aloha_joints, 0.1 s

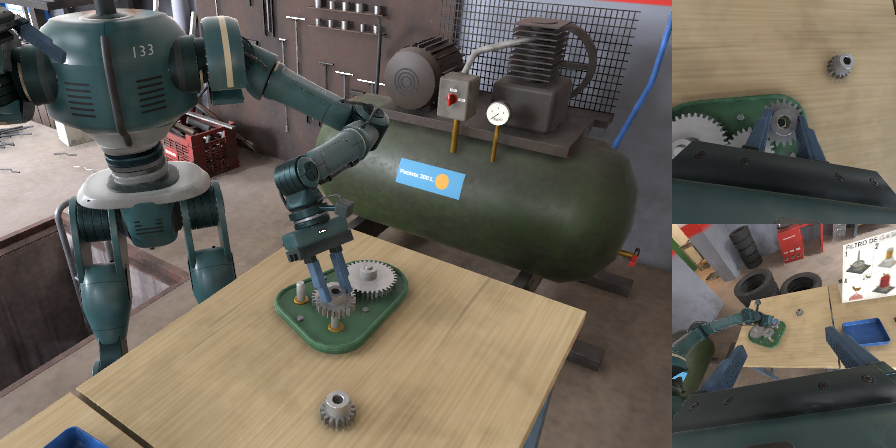R joints 76 42 -24 133 -89 87 37, 357 -84 469, 47 72 -50, 79 -60 -11, 110. L joints 35 60 -47 115 -145 80 68, 492 336 91, 50 19 -84, 38 -92 1, 33. Torso joints 430. Base. Camera 1238 142 671, -84 22 -50, 25 97 0
[0.615, 1.045, -0.814, 2.000, -2.526, 1.396, 1.191, 0.30, 1.333, 0.735, -0.413, 2.319, -1.547, 1.516, 0.641, 1.00, 0.430, 0.000, 0.000, 0.000]

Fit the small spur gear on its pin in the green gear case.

[0.598, 1.046, -0.821, 1.997, -2.547, 1.372, 1.193, 0.00, 1.332, 0.736, -0.412, 2.320, -1.547, 1.515, 0.641, 1.00, 0.430, 0.000, 0.000, 0.000]
